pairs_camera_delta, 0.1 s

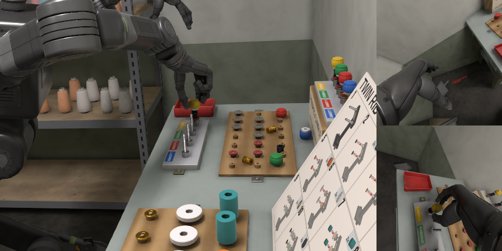R 13 -63 1245, 10 91 41, 72 -35 60, 32, tips 15 23 124, 23 71 126, 6 71 125, -10 40 66, -21 39 60. L -56 -315 1563, 7 92 39, -99 11 -8, 96, tips 15 12 123, 21 -106 124, 4 -106 125, -13 -107 122, -28 -104 102. Base. Camera 508, -7 -92 -39

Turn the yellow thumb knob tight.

R: position x=+0 y=+1 z=+1 rotation rx=+0.0 ry=+0.0 rz=+0.1 grip=-1 thumb thumb_x=+0 thumb_y=+0 thumb_z=+0 index index_x=+0 index_y=+0 index_z=+0 middle middle_x=+0 middle_y=+0 middle_z=+0 ring ring_x=+0 ring_y=+0 ring_z=-1 little little_x=+0 little_y=+0 little_z=+0 | L: position x=+0 y=+0 z=+0 | base forward=+0 left=+0 turn_left=+0.0
